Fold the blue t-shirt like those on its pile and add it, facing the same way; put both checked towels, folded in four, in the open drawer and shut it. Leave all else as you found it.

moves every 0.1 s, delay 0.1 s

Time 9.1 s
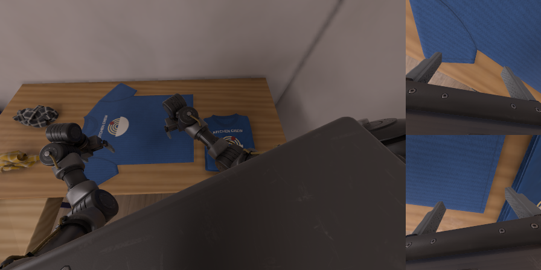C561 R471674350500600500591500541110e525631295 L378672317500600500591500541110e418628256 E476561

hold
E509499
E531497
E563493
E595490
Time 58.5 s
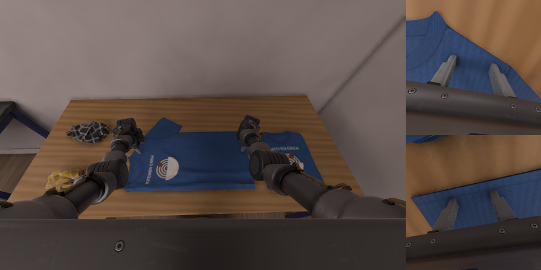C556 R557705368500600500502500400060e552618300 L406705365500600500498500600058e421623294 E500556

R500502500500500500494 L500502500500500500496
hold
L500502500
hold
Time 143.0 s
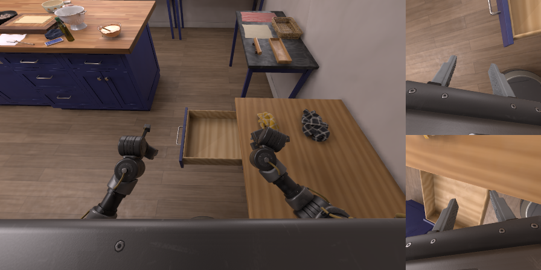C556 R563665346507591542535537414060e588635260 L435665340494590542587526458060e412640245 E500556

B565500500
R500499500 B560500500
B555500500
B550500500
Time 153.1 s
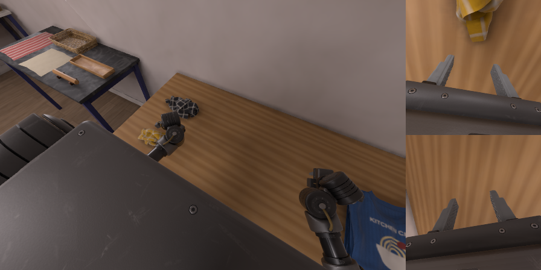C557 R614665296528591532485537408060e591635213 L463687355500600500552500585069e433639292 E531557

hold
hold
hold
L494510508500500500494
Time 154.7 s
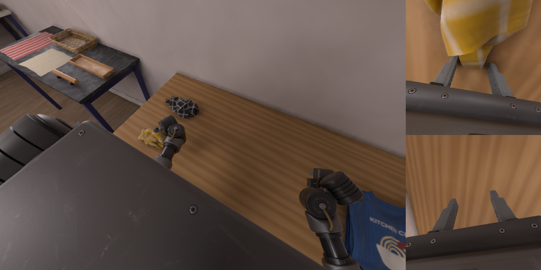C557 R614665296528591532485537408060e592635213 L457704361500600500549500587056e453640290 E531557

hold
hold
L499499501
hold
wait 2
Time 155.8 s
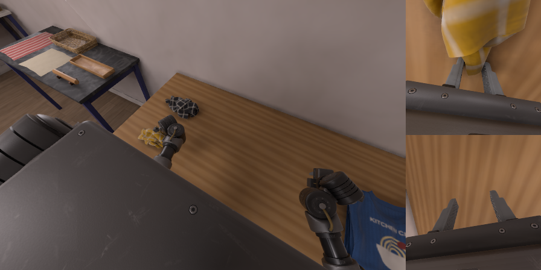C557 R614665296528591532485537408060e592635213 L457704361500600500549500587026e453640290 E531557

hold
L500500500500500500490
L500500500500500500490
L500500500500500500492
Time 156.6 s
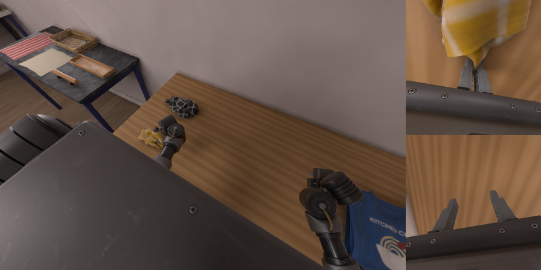C557 R614665296528591532485537408060e592635213 L457704361500600500549500587006e453640290 E531557

hold
hold
hold
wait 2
L500491500502500500500
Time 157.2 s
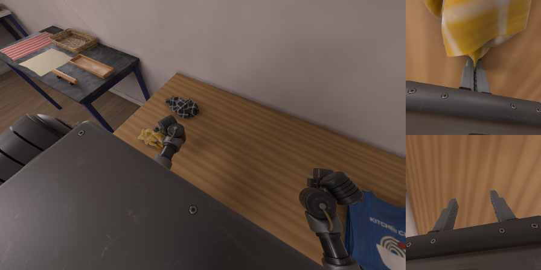C557 R614665296528591532485537408060e592635213 L457704361500600500549500587002e453640290 E531557

L501483501504500500500
L502479501504500500500
L503478501504500500500
L504478501505500500500
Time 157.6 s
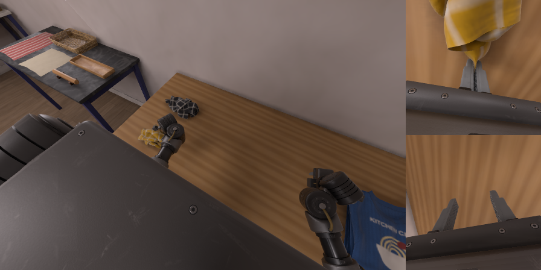C557 R614665296528591532485537408060e592635213 L458695362499600506549495587002e444640290 E531557

L505478501505500500500
L507477502506500500500
L508476503508500499500
L509475504509500499500
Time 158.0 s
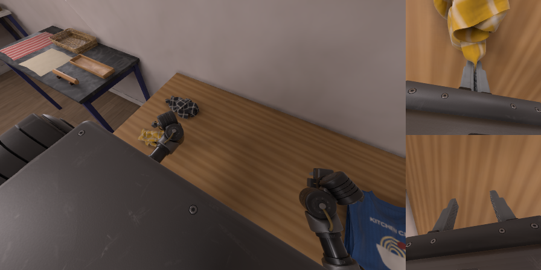C557 R614665296528591532485537408060e592635213 L461685363499599516549486586002e434639290 E531557

L511473504509500499500
L513473505509500499500
L513474505509500499500
L509484503506500499500
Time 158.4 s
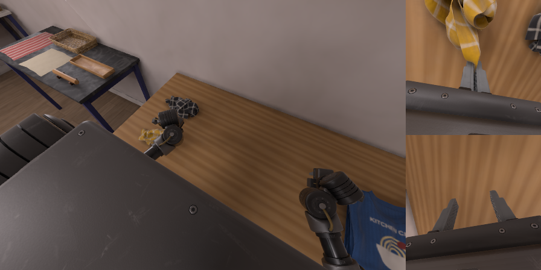C557 R614665296528591532485537408060e592635213 L465675364500596528549475584002e423636296 E531557

hold
hold
L500500500
hold
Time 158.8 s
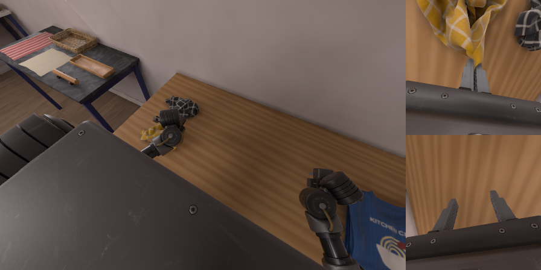C557 R614665296528591532485537408060e592635213 L467672365501595532549472583002e422636297 E531557

hold
hold
hold
hold
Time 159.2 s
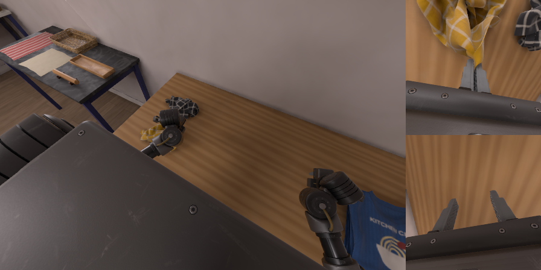C557 R614665296528591532485537408060e592635213 L467672365501595531549472583002e422636297 E531557

hold
hold
hold
hold
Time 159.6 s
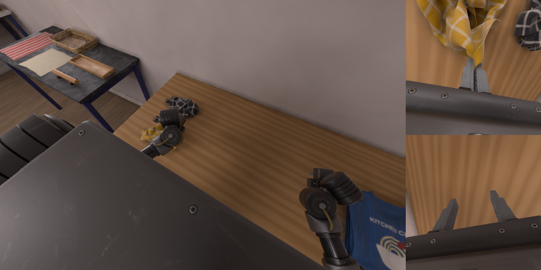C557 R614665296528591532485537408060e592635213 L467672365501595531549472583002e422636297 E531557

hold
hold
hold
hold
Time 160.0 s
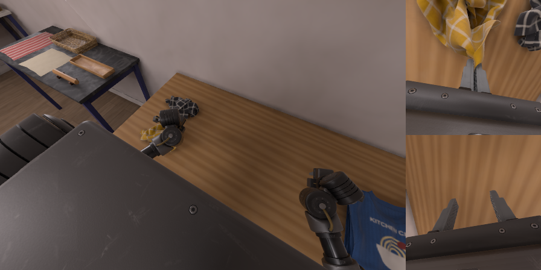C557 R614665296528591532485537408060e592635213 L467672365501595531549472583002e422636297 E531557

hold
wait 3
L505483505505500498500
L511467510510500496500e482488520
L514462512512501495500e481485524
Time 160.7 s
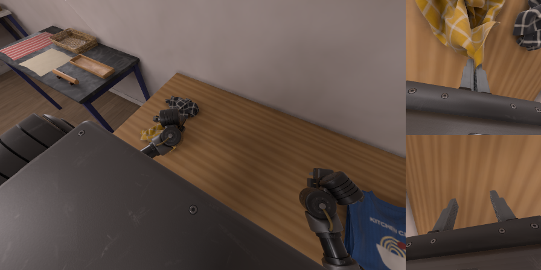C557 R613665296528591532485537408060e592635213 L468667366502593536548467581002e418633301 E531557

L514463511512501495500e484485523
L515463511512500495500e484483523
L516463511512500495500
L516463511512500495500
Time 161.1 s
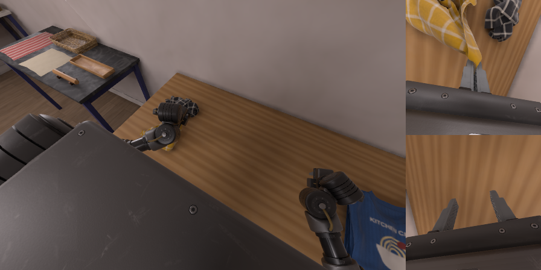C557 R614665296528591532485537408060e591635213 L476649372509583555545447572002e410625312 E531557

L516464510512501495500
L517465510510501494500
L518466509509501493500
L518466509508502493500
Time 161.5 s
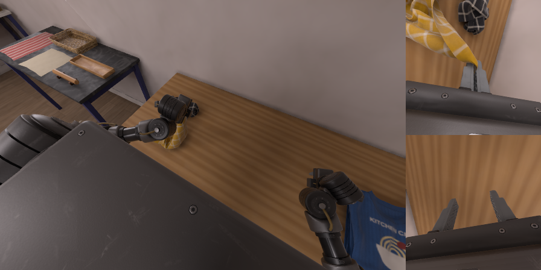C557 R614665296528591532485537408060e592635213 L482635376515574566541435564002e407616323 E531557

L518466510508502493500
L520467509508502493500
L519468509509502493500
L519468508508502493500
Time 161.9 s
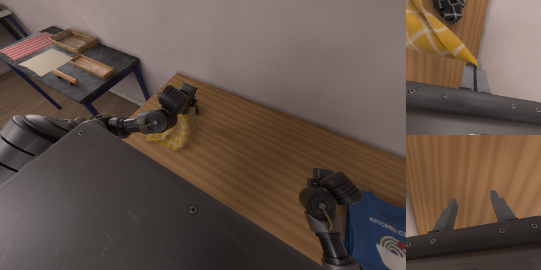C557 R614665296528591532485537408060e591635213 L491619381525561575535422552002e409612329 E531557

L520467508508501493500e505484519
L521469507508501493500e504481521
L521469507509502493500e504480519
L523470506508502493500e505479520
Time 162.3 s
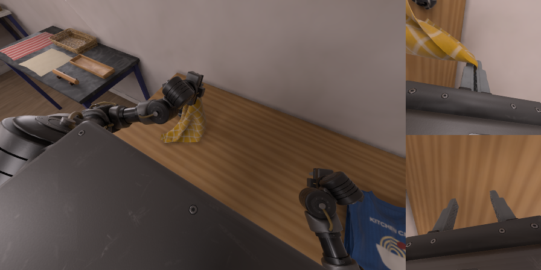C557 R614665296528591532485537408060e592635213 L499607384532551580528414543002e411604338 E531557

L523470505508502493500e506477520
L524471503506503492500e513490513
L526472501504504491500e522507503
L529473499503505491500e528514500
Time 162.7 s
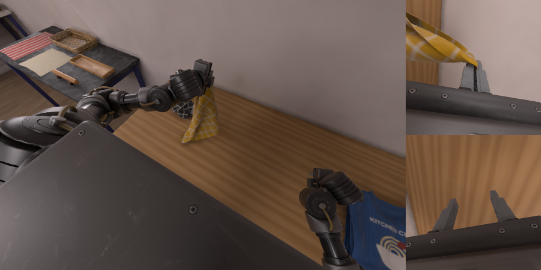C557 R614665296528591532485537408060e592635213 L511592386541537583518407533002e417601344 E531557

L530471500503505491500
L531472498503504490500
L532472498503504490500
L533473497503505491500e528495509
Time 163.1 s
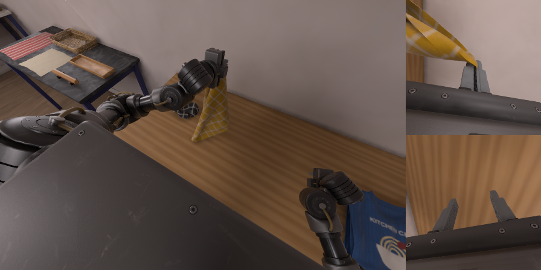C557 R613665296528591532485537408060e591635213 L523581385550528582508404528002e430603346 E531557

L537474494503505490500e526486513
L537473493503504490500e522470521
L539474491503505491500e523466522
L540475490503505491500e527470517
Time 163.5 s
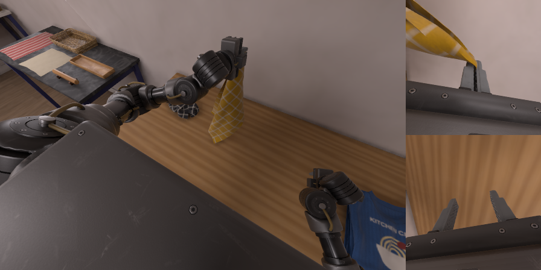C557 R614665296528591532485537408060e591635213 L541569382560516578494403524002e442593354 E531557

L537477490502504491500e531480510
L523486493501503494500e519491504
Le505497501
hold
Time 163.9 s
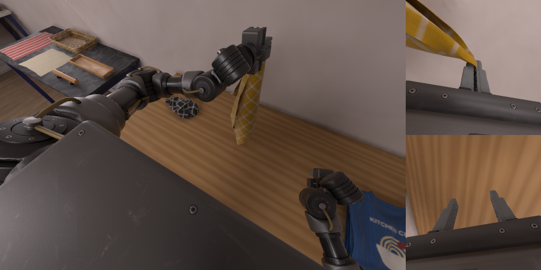C557 R613665296527591532485537408060e591635213 L552562380564509576487403523002e450587356 E531557

hold
hold
hold
L502500500
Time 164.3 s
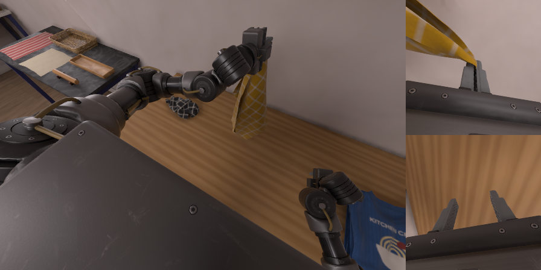C557 R614665296528591532485537408060e591635213 L552562380565509576487403523002e450588356 E531557

hold
L500500500
hold
hold
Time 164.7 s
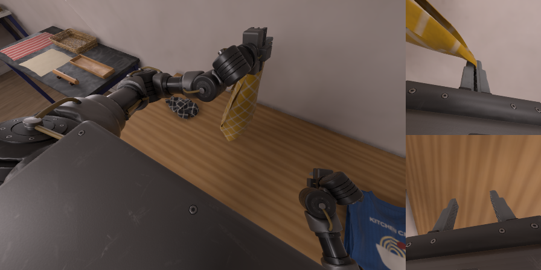C557 R614665296528591532485537408060e591635213 L552563380565509576487403523002e450588356 E531557

hold
hold
E496497
E477484
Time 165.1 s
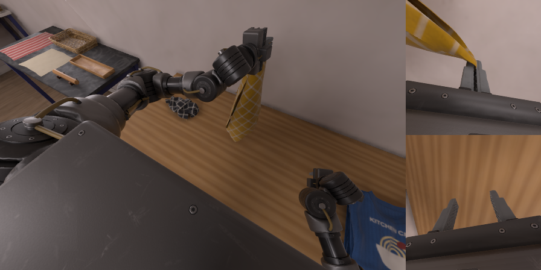C557 R613665296527591532485537408060e591635213 L552563380564509576487403523002e450588356 E531557

E448466
E422449
E414444
E429453
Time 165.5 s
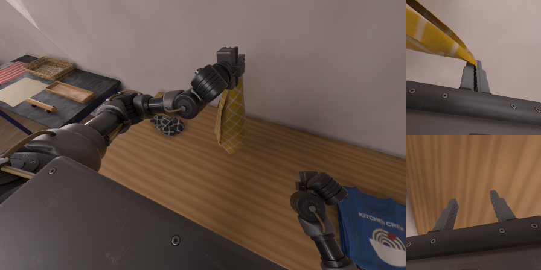C548 R596668318520591538506537407060e593638232 L517565386546509588482403519002e424591340 E518549

E457472
hold
hold
hold
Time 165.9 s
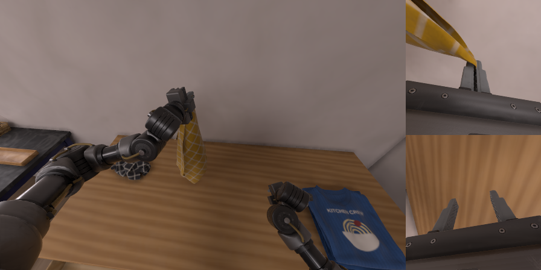C541 R577671334512591541524537410060e591641249 L486568384528509596479403515002e403593321 E507541

hold
hold
hold
hold
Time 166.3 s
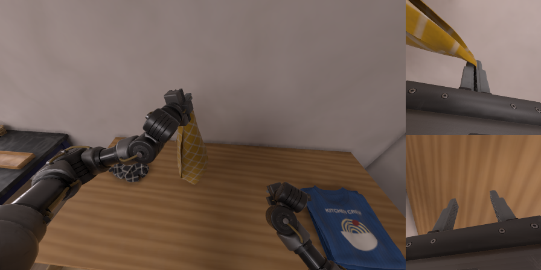C541 R577671334512591541524537410060e590641249 L486568384527509596479403515002e403593321 E507541

hold
hold
hold
hold
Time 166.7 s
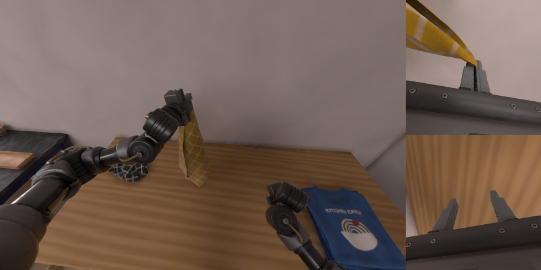C541 R577671334512591541524537410060e591641249 L486568384527509596479403515002e403593321 E507541

hold
hold
hold
hold
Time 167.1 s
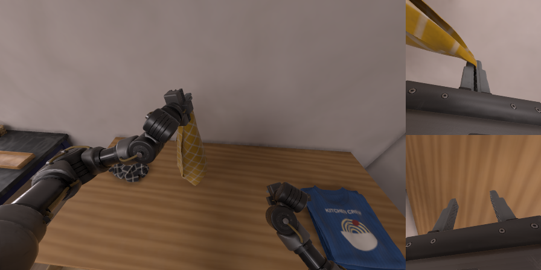C541 R577671334512591541524537410060e591641249 L486568384527509596479403515002e403593321 E507541

hold
hold
hold
hold
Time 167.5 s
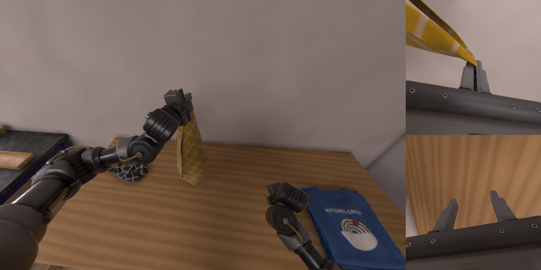C541 R577671334512591541524537410060e591641249 L486568384527509596479403515002e403593321 E507541

hold
hold
hold
hold
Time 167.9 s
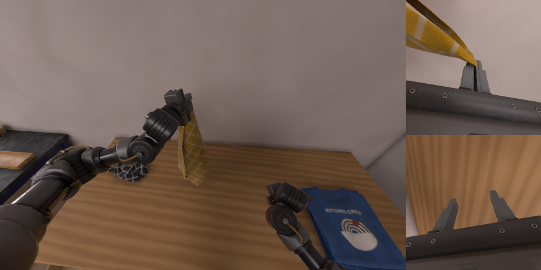C541 R577671334512591541524537410060e591641249 L486568384527509596479403515002e403593321 E507541

hold
hold
hold
hold
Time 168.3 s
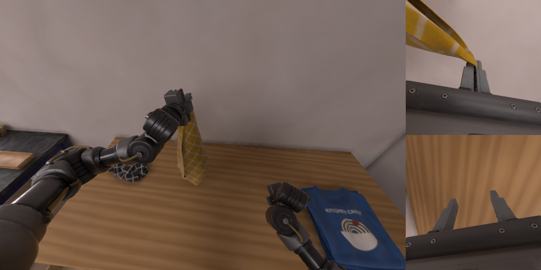C541 R577671334512591541524537410060e591641249 L486568384527509596479403515002e403593321 E507541

hold
hold
hold
hold
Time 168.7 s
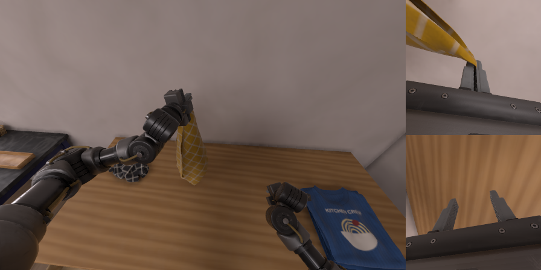C541 R577671334512591541524537410060e591641249 L486568384527509596479403515002e403593321 E507541

hold
hold
hold
hold
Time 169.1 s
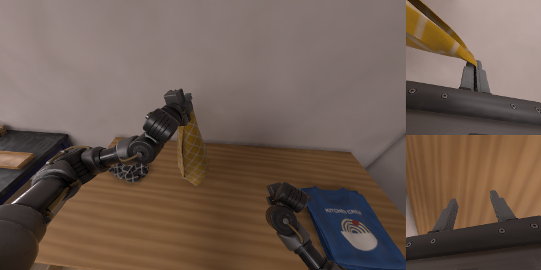C541 R577671334512591541524537410060e591641249 L486568384527509596479403515002e403593321 E507541

hold
hold
hold
hold
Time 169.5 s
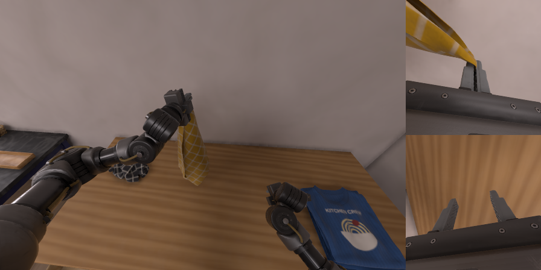C541 R577671334512591541524537410060e591641249 L486568384527509596479403515002e403593321 E507541

hold
hold
hold
hold
